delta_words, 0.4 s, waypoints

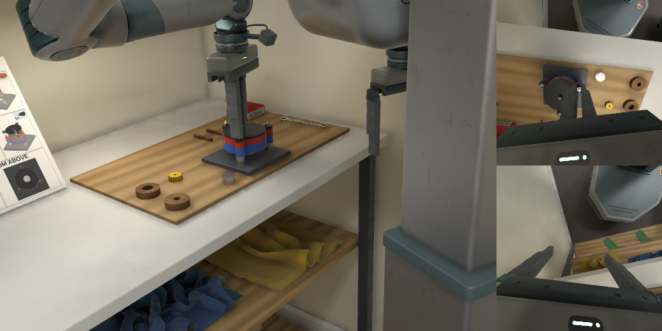R 296 454 1152, 0 100 0, -89 0 -45, 128. L -45 391 1111, 0 100 0, -45 0 -89, 9. Base. Camera 486, -3 39 92, 100 7 0

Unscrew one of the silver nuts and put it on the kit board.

R right 0 tipaway 0 L down 1 away 2 ccw 27 close 3 B500500500
